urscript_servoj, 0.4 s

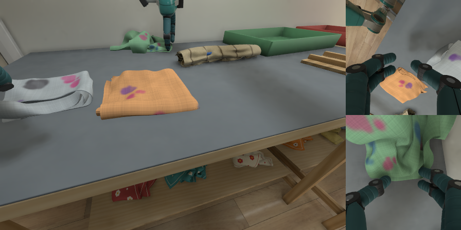R joints 115 39 -91 51 91 -71 57, 717 -153 24, 23 -7 -97, 92 -31 24, 44, tips 0 -29 145, 12 32 147, -12 32 146. L joints 163 63 -140 139 -60 31 105, 326 106 84, -9 -27 -96, 80 55 -23, 24, tips 0 21 146, 12 -20 147, -12 -20 146. Torso joints 375. Base. Head -15 38. Camera 177 -22 130, 76 -21 -62, -26 -97 0
servoj([2.0023, 0.6850, -1.5796, 0.8978, 1.5813, -1.2377, 1.0007]) # right
rq_move(166) # right
set_thumb([0.000, -0.029, 0.145]) # right
set_index([0.012, 0.032, 0.147]) # right
set_middle([-0.012, 0.032, 0.146]) # right
servoj([2.8534, 1.1033, -2.4485, 2.4299, -1.0396, 0.5349, 1.8387]) # left
rq_move(207) # left
set_thumb([0.000, 0.021, 0.146]) # left
set_index([0.012, -0.020, 0.147]) # left
set_middle([-0.012, -0.020, 0.146]) # left
set_torso([0.375])
set_base([0.000, 0.000, 0.0000])
set_head([-0.2635, 0.6629])

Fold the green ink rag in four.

servoj([2.0008, 0.7444, -1.5961, 1.0037, 1.5919, -1.2077, 0.9331]) # right
rq_move(151) # right
set_thumb([0.000, -0.037, 0.147]) # right
set_index([0.012, 0.033, 0.147]) # right
servoj([2.8527, 1.1020, -2.4481, 2.4286, -1.0393, 0.5350, 1.8386]) # left
rq_move(206) # left
set_index([0.012, -0.021, 0.147]) # left
set_base([0.000, 0.000, -0.0001])
